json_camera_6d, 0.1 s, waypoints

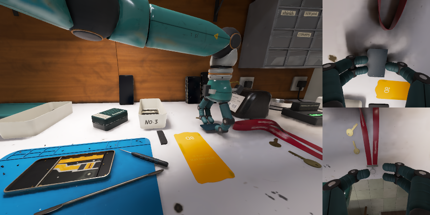R 373 9 188, 3 95 30, 100 -4 6, 24, tips 0 -21 129, 12 20 131, -12 20 131. L 160 62 374, 0 95 30, 19 30 -94, 32, tips 0 26 129, 12 -23 130, -12 -23 130. Base. Head 3 17. Camera 927, 0 -96 -30
{"right": {"position": [0.373, 0.009, 0.188], "rotation": [-0.068, -0.293, 0.954, 0.997, -0.045, 0.058], "gripper": 0.024, "thumb": [0.000, -0.021, 0.129], "index": [0.012, 0.020, 0.131], "middle": [-0.012, 0.020, 0.131]}, "left": {"position": [0.160, 0.062, 0.374], "rotation": [0.982, -0.059, 0.181, 0.190, 0.296, -0.936], "gripper": 0.032, "thumb": [0.000, 0.026, 0.129], "index": [0.012, -0.023, 0.130], "middle": [-0.012, -0.023, 0.130]}, "base": [0.000, 0.000, 0.000], "head": [0.051, 0.300]}

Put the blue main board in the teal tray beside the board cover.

{"right": {"position": [0.373, 0.010, 0.188], "rotation": [-0.057, -0.297, 0.953, 0.998, -0.032, 0.050], "gripper": 0.025, "thumb": [0.000, -0.022, 0.130], "index": [0.012, 0.020, 0.131], "middle": [-0.012, 0.020, 0.131]}, "left": {"position": [0.160, 0.052, 0.371], "rotation": [0.983, -0.049, 0.175, 0.182, 0.299, -0.937], "gripper": 0.018, "thumb": [0.000, 0.023, 0.128], "index": [0.012, -0.021, 0.129], "middle": [-0.012, -0.021, 0.129]}, "base": [0.000, 0.000, 0.000], "head": [0.056, 0.298]}
